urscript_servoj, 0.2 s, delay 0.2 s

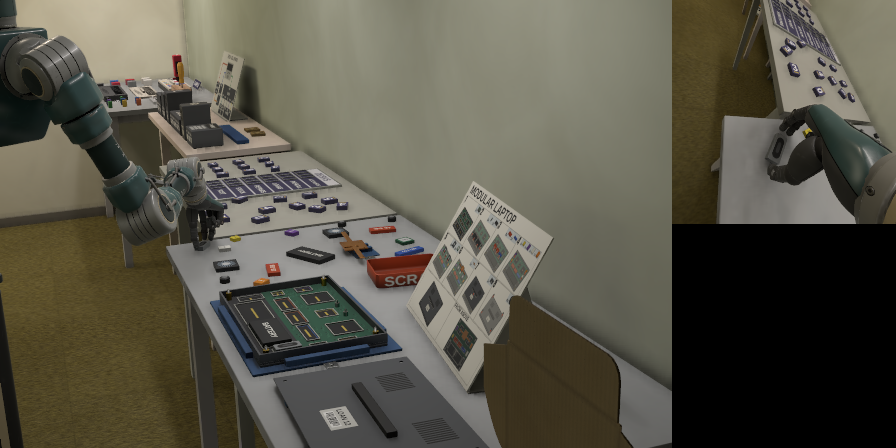R joints 20 12 -39 88 15 -60 12, 535 29 23, 0 1 -100, 89 47 0, 57, tips 15 11 124, 23 83 125, 6 83 125, -10 40 66, -22 39 59. Torso joints 812. Base. Camera -902 -1751 704, 71 65 -28, 67 -74 -4
servoj([0.3549, 0.2102, -0.6868, 1.5274, 0.2665, -1.0389, 0.2052])
rq_move(104)
set_thumb([0.015, 0.011, 0.124])
set_index([0.023, 0.083, 0.125])
set_middle([0.006, 0.083, 0.125])
set_ring([-0.010, 0.040, 0.066])
set_little([-0.022, 0.039, 0.059])
set_torso([0.812])
set_base([0.000, 0.000, 0.0000])

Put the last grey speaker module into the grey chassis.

servoj([0.3488, 0.2054, -0.6899, 1.4978, 0.2603, -1.0063, 0.2019])
rq_move(142)
set_thumb([0.015, 0.017, 0.124])
set_index([0.023, 0.075, 0.125])
set_middle([0.006, 0.075, 0.125])
set_ring([-0.010, 0.041, 0.066])
set_little([-0.021, 0.039, 0.059])
set_base([0.000, 0.000, 0.0001])
